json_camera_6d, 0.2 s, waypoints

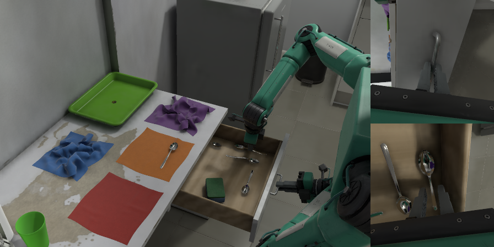R 274 91 1538, 8 60 79, 32 -77 55, 21. L 348 230 1363, -86 3 50, 30 82 48, 8. Base. Camera 1692, 1 -78 -62
{"right": {"position": [0.274, 0.091, 1.538], "rotation": [-0.945, -0.206, 0.253, 0.316, -0.772, 0.552], "gripper": 0.021}, "left": {"position": [0.348, 0.230, 1.363], "rotation": [0.401, -0.565, 0.721, 0.304, 0.825, 0.477], "gripper": 0.008}, "base": [0.000, 0.000, 0.000]}

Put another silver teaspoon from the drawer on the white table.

{"right": {"position": [0.275, 0.102, 1.552], "rotation": [-0.945, -0.205, 0.253, 0.315, -0.771, 0.553], "gripper": 0.021}, "left": {"position": [0.350, 0.229, 1.365], "rotation": [0.409, -0.562, 0.719, 0.304, 0.827, 0.473], "gripper": 0.000}, "base": [0.000, 0.000, 0.000]}
